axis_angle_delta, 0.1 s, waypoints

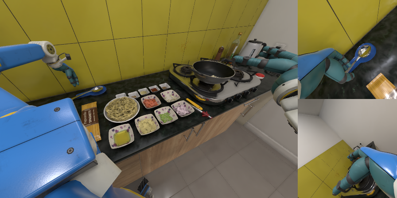R 540 -18 1295, 55 83 3, 83 -55 6, 96, tips 15 -12 123, 21 106 124, 4 106 125. L 305 744 1032, -11 -35 -93, -55 -75 35, 20, tips 15 -30 124, 21 -65 125, 4 -65 125. Base. Head 35 42. Camera 120 51 1400, 61 43 -67, 57 -82 0

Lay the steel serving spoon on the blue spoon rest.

right position: 0.1 0.0 0.0
left position: -0.8 -1.8 2.4; rotation: -0.94 0.03 -0.34 0.6; thumb: 0.1 -0.1 0.0; index: 0.0 0.0 -0.1; middle: 0.0 0.2 0.0
base: -0.1 0.0 0.0
head: -0.1 0.0
